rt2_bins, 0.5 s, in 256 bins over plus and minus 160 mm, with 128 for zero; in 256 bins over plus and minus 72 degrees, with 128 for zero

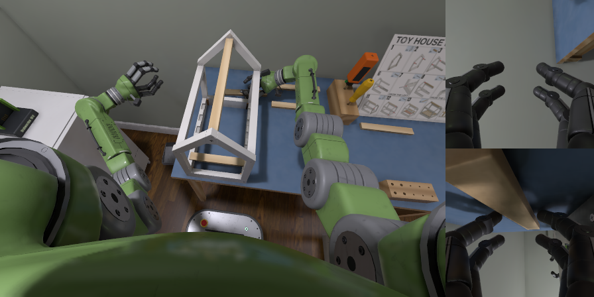R 709 -23 27, 13 77 -63, -99 17 0, 44, tips 19 -30 146, 18 30 147, -18 30 146, -18 -30 147. L 615 340 151, 76 -65 0, 0 0 -100, 40, tips 18 28 146, 18 -28 146, -18 -28 147, -18 28 147. Base. Camera 95 9 643, 43 6 -90, 13 -99 0

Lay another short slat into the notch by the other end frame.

0 128 128 128 128 128 128 206 128 137 128 128 118 128 128 119 128 128 138 128 128 128 128 128 128 128 174 128 128 128 128 128 128 128 128 128 128 128 128 128 128 128
